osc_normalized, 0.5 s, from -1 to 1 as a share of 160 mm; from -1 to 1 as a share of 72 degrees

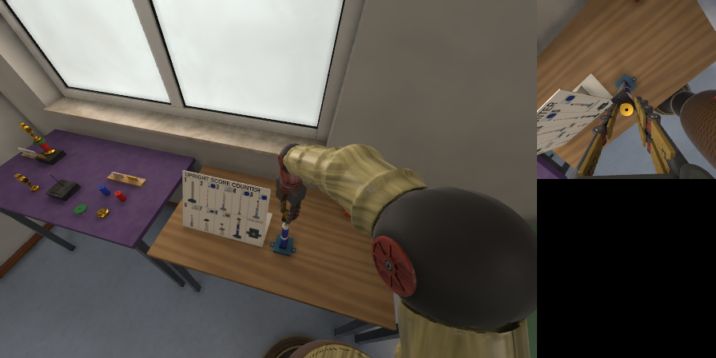R 438 371 314, 0 0 -100, -42 -91 0, 35. Camera 43 234 995, 57 31 -76, 48 -88 0

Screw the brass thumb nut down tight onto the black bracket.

[0.000, 0.003, -0.002, -0.003, 0.001, 0.664, 0.75]
